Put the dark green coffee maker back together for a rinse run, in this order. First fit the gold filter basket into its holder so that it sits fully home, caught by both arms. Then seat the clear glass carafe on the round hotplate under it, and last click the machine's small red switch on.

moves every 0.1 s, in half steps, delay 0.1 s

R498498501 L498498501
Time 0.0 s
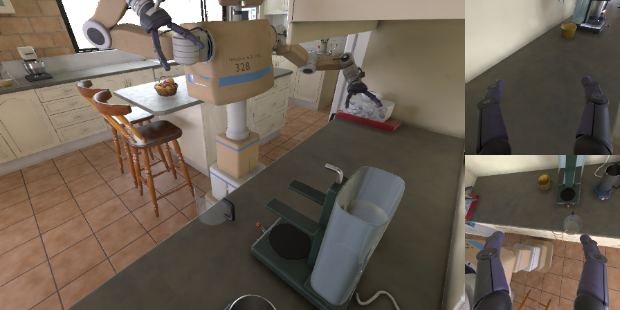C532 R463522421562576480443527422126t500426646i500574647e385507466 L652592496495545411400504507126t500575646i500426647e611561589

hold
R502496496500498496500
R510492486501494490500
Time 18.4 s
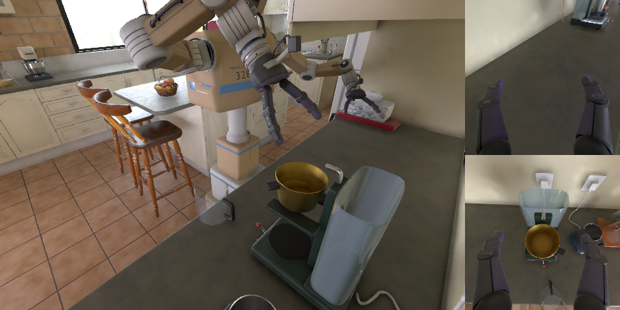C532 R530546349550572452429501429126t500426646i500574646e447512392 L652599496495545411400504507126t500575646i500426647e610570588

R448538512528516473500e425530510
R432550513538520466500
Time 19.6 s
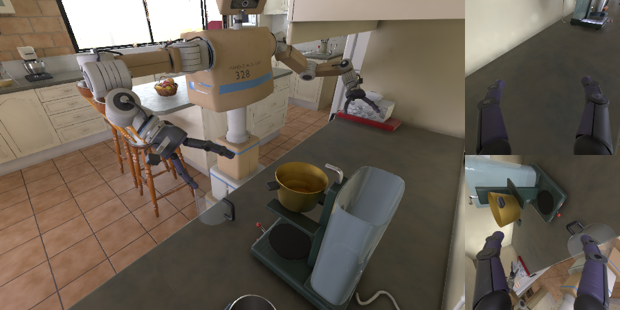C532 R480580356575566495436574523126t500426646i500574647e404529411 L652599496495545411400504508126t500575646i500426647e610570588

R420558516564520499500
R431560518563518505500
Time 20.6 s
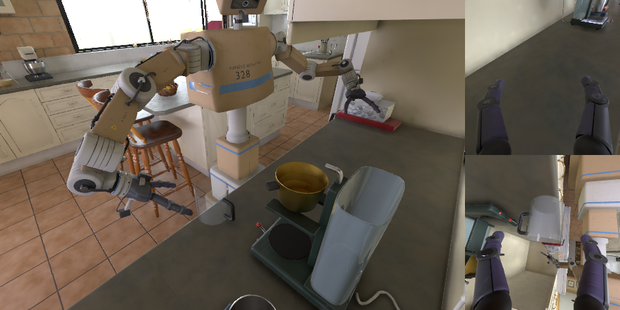C532 R456611366570562535450507587126t500426646i500574647e431539394 L652599496495546411400504507126t500575646i500426647e610570588

R498510508508504505500
hold
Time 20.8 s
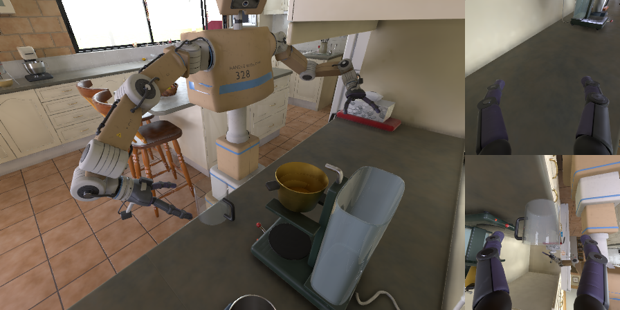C532 R456613368569561538452500588126t500426646i500574647e433543394 L652599496495546411400504507126t500575646i500426647e610570588

R499498503500500500500
hold
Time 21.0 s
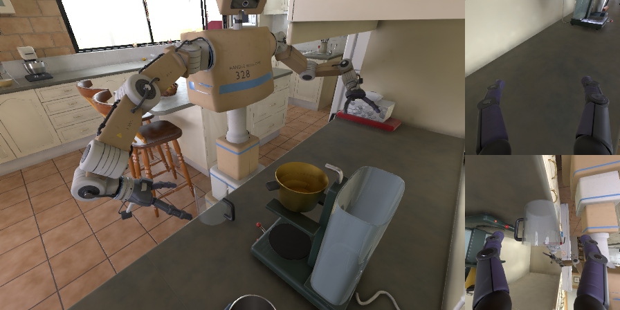C532 R456614368569562538452500588126t500426646i500574647e433543394 L652599496495545411400504507126t500575646i500426647e610570588

hold
R499496503
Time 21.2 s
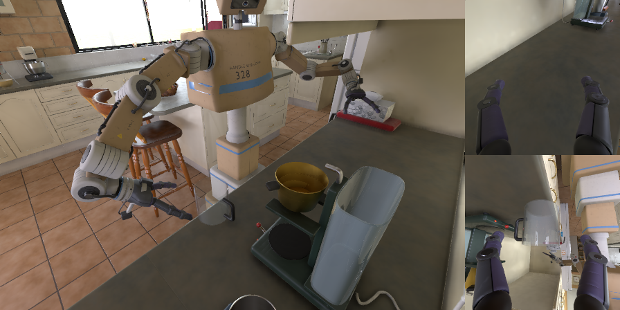C532 R456614368569561538452500588126t500426646i500574647e434544394 L652599496495545411400504507126t500575646i500426647e610570588

hold
R507500507
R520508513
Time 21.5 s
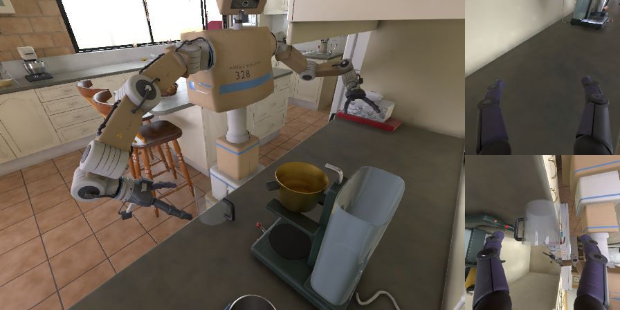C532 R456614368569561538452500588126t500426646i500574647e434543394 L652599496495545411400504507126t500575646i500426647e610570588

R535514521
R546522527
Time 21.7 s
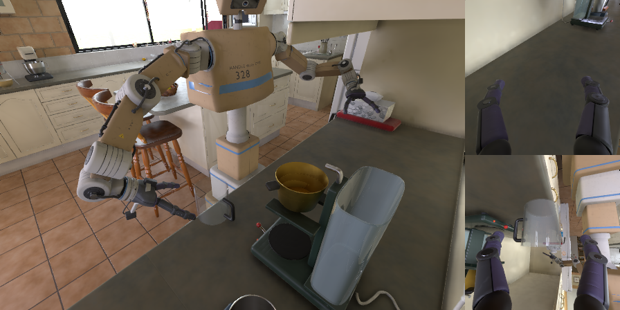C532 R459615369569561538452500588126t500426646i500574647e434543394 L652599496495545411400504507126t500575646i500426647e610570588

R552526533e492514505
R549524532e480518510
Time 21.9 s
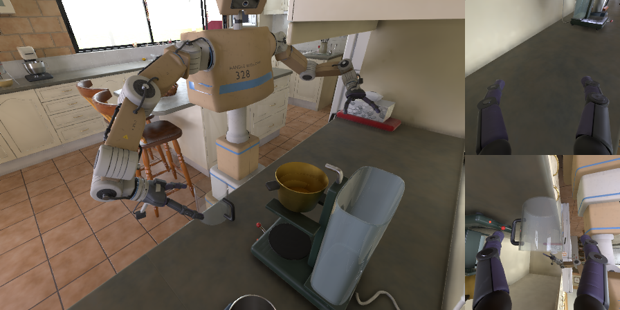C532 R465618372569561538452500588126t500426646i500574647e434544394 L652599496495545411400504507126t500575646i500426647e610570588

R547520529e476524515
R542516525e475524516
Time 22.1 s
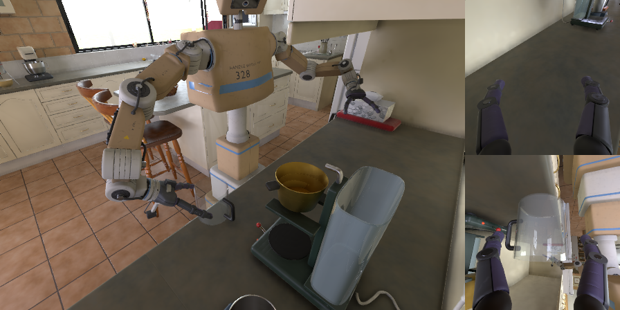C532 R470622375569561538452499588126t500426646i500574647e432546396 L652599496495545411400504508126t500575646i500426647e610570588

R536512522e473520517
R530510517e476514515
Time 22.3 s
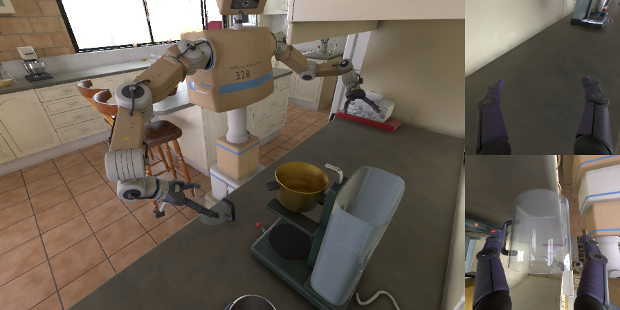C532 R474624378569562538452499588126t500426646i500574647e429549397 L652599496495545411400504507126t500575646i500426647e610570588

R522506512e483508511
R510500505e492502505
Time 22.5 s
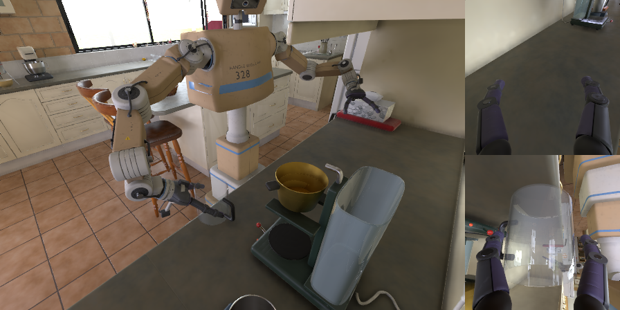C532 R477625379569562538452499588126t500426646i500574647e426551399 L652599496495545411400504507126t500575646i500426647e610570588

R504498502
hold
